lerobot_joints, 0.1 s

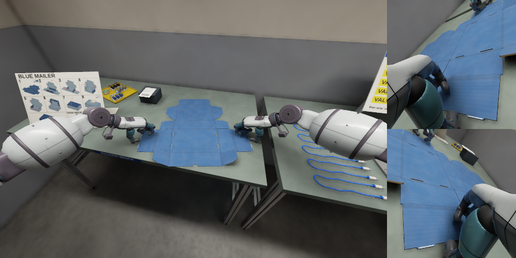R joints 84 62 -75 95 100 -40 -36, 733 -277 4, 7 12 -99, 56 82 13, 27, tips 22 25 134, 25 90 135, 8 54 93. L joints 68 58 -54 98 87 -46 -30, 730 262 4, 9 -11 -99, -58 80 -14, 26, tips 23 -25 134, 25 -90 135, 8 -54 93. Torso joints 469. Base. Camera 202 0 583, 72 0 -70, 0 -100 0
{"right_j1.pos": 83.7, "right_j2.pos": 61.6, "right_j3.pos": -75.2, "right_j4.pos": 95.2, "right_j5.pos": 100.2, "right_j6.pos": -39.7, "right_j7.pos": -36.1, "right_grip.pos": 22, "right_thumb_x.pos": 22.4, "right_thumb_y.pos": 25.0, "right_thumb_z.pos": 134.3, "right_index_x.pos": 24.8, "right_index_y.pos": 89.9, "right_index_z.pos": 134.8, "right_middle_x.pos": 8.5, "right_middle_y.pos": 54.2, "right_middle_z.pos": 93.3, "left_j1.pos": 68.2, "left_j2.pos": 58.0, "left_j3.pos": -54.4, "left_j4.pos": 97.7, "left_j5.pos": 87.1, "left_j6.pos": -46.3, "left_j7.pos": -29.6, "left_grip.pos": 22, "left_thumb_x.pos": 22.5, "left_thumb_y.pos": -25.3, "left_thumb_z.pos": 133.6, "left_index_x.pos": 24.9, "left_index_y.pos": -89.9, "left_index_z.pos": 135.4, "left_middle_x.pos": 8.1, "left_middle_y.pos": -54.2, "left_middle_z.pos": 92.8, "t1.pos": 469.3, "forward.pos": 0.0, "left.pos": 0.0, "turn_left.pos": 0.0}

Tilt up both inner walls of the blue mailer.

{"right_j1.pos": 83.6, "right_j2.pos": 61.7, "right_j3.pos": -75.0, "right_j4.pos": 94.9, "right_j5.pos": 100.4, "right_j6.pos": -39.6, "right_j7.pos": -36.5, "right_grip.pos": 21, "right_thumb_x.pos": 25.0, "right_thumb_y.pos": 26.4, "right_thumb_z.pos": 133.1, "right_index_x.pos": 24.5, "right_index_y.pos": 89.9, "right_index_z.pos": 134.7, "right_middle_x.pos": 7.7, "right_middle_y.pos": 54.2, "right_middle_z.pos": 92.9, "left_j1.pos": 68.0, "left_j2.pos": 58.0, "left_j3.pos": -54.2, "left_j4.pos": 97.5, "left_j5.pos": 87.5, "left_j6.pos": -46.1, "left_j7.pos": -30.0, "left_grip.pos": 22, "left_thumb_x.pos": 24.0, "left_thumb_y.pos": -26.1, "left_thumb_z.pos": 133.3, "left_index_x.pos": 24.5, "left_index_y.pos": -89.1, "left_index_z.pos": 135.3, "left_middle_x.pos": 8.1, "left_middle_y.pos": -54.9, "left_middle_z.pos": 93.0, "t1.pos": 469.1, "forward.pos": 0.0, "left.pos": 0.0, "turn_left.pos": 0.0}
